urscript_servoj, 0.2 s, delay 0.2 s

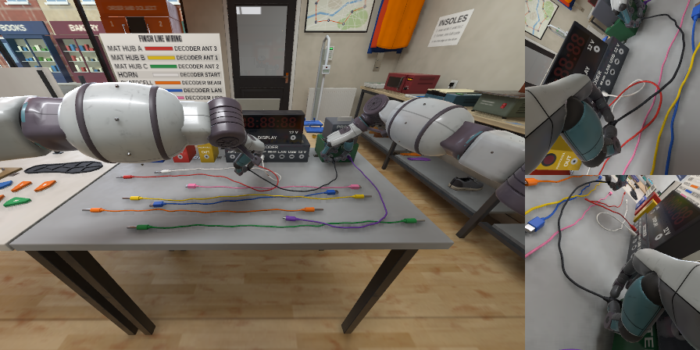R joints 125 40 -85 54 121 -75 -80, 951 -308 27, 17 0 -99, 7 100 1, 0, tips 24 43 134, 28 70 136, 9 56 77. L joints 139 40 -99 114 53 -68 44, 792 59 80, 27 27 -92, -83 55 -9, 0, tips 24 -43 133, 27 -72 136, 9 -56 79. Torso joints 278. Base. Head 0 33. Camera 268 0 397, 84 0 -55, 0 -100 0
servoj([2.1786, 0.6973, -1.4773, 0.9338, 2.1064, -1.3003, -1.3953]) # right
rq_move(255) # right
set_thumb([0.024, 0.043, 0.134]) # right
set_index([0.028, 0.070, 0.136]) # right
set_middle([0.009, 0.056, 0.077]) # right
servoj([2.4179, 0.6956, -1.7232, 1.9877, 0.9325, -1.1870, 0.7718]) # left
rq_move(254) # left
set_thumb([0.024, -0.043, 0.133]) # left
set_index([0.027, -0.072, 0.136]) # left
set_middle([0.009, -0.056, 0.079]) # left
set_torso([0.278])
set_base([0.000, 0.000, 0.0000])
set_head([0.0000, 0.5774])

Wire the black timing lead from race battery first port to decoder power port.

servoj([2.1694, 0.7627, -1.4687, 1.0575, 2.0902, -1.2740, -1.3412]) # right
rq_move(254) # right
set_thumb([0.024, 0.047, 0.131]) # right
set_index([0.028, 0.065, 0.133]) # right
set_middle([0.009, 0.057, 0.078]) # right
servoj([2.4172, 0.6958, -1.7234, 1.9862, 0.9329, -1.1856, 0.7707]) # left
rq_move(255) # left
set_thumb([0.025, -0.047, 0.131]) # left
set_index([0.028, -0.068, 0.134]) # left
set_middle([0.009, -0.056, 0.080]) # left
set_base([0.000, 0.000, -0.0001])
